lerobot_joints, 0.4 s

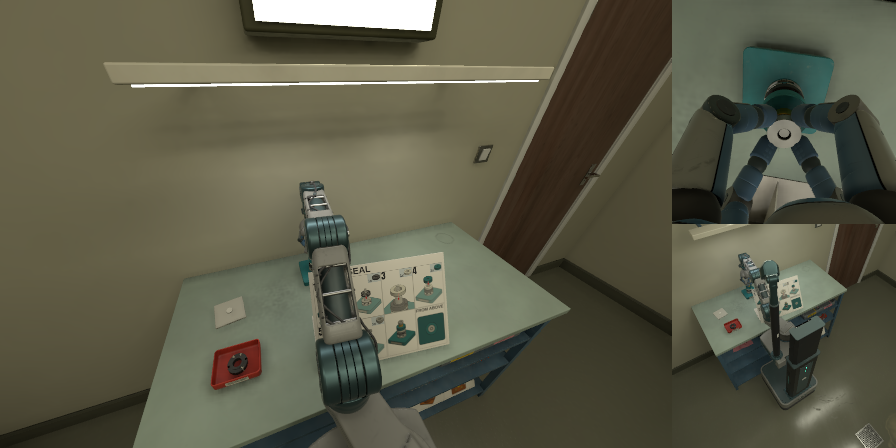R joints -17 23 44 57 0 79 122, 712 -4 129, 0 0 -100, -61 -79 0, 27, tips 0 -23 157, 23 0 157, 0 23 157, -23 0 157. Torso joints 585. Base. Camera 24 135 726, 79 -26 -56, -32 -95 0
{"j1.pos": -16.7, "j2.pos": 22.7, "j3.pos": 43.9, "j4.pos": 57.4, "j5.pos": -0.2, "j6.pos": 78.9, "j7.pos": 121.7, "grip.pos": 17, "thumb_x.pos": 0.0, "thumb_y.pos": -22.8, "thumb_z.pos": 157.1, "index_x.pos": 23.2, "index_y.pos": 0.0, "index_z.pos": 157.2, "middle_x.pos": 0.0, "middle_y.pos": 23.4, "middle_z.pos": 156.7, "ring_x.pos": -23.0, "ring_y.pos": 0.0, "ring_z.pos": 157.0, "t1.pos": 585.2, "forward.pos": 0.0, "left.pos": 0.0, "turn_left.pos": 0.0}

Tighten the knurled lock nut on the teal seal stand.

{"j1.pos": -15.5, "j2.pos": 21.1, "j3.pos": 43.6, "j4.pos": 57.6, "j5.pos": 0.1, "j6.pos": 78.9, "j7.pos": 105.0, "grip.pos": 26, "thumb_x.pos": 0.0, "thumb_y.pos": -30.7, "thumb_z.pos": 156.9, "index_x.pos": 30.9, "index_y.pos": 0.0, "index_z.pos": 157.0, "middle_x.pos": 0.0, "middle_y.pos": 31.3, "middle_z.pos": 156.6, "ring_x.pos": -31.2, "ring_y.pos": 0.0, "ring_z.pos": 157.1, "t1.pos": 585.9, "forward.pos": 0.1, "left.pos": 0.0, "turn_left.pos": 0.0}
